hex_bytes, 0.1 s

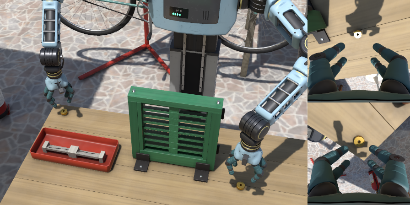R -399 1164 1228, 0 100 0, -90 0 -43, 42, tips 18 -29 131, 19 29 131, -19 28 131, -19 -29 131. L 279 1107 818, 0 100 1, 90 0 -44, 57, tips 18 37 131, 19 -36 131, -19 -36 131, -19 36 131. Base. Camera 1987, -1 69 72, 100 2 0

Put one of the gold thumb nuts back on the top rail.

800800800800800800A0080080080080080080080080080080080080080380385E8008008007B5800800800800800800800800800800800800800800800
